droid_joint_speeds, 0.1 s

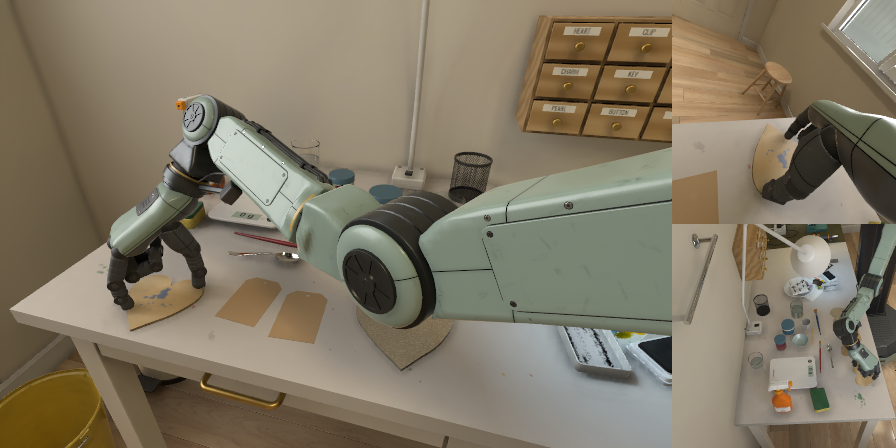R joints 31 51 53 36 -92 -70, 736 -254 20, 0 0 -100, 72 69 0, 56, tips 20 4 149, 19 107 150, 8 52 81, -13 49 73. Torso joints 468. Camera 355 101 403, 24 -83 -51, -96 -27 0

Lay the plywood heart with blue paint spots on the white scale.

[0.00, 0.00, 0.04, 0.00, -0.03, 0.02, 0.64, 0.000, 0.000, 0.000, 0.000, 0.000, 0.000, 0.000, 0.000, -0.013, 0.000, 0.000, -0.011, 0.000]
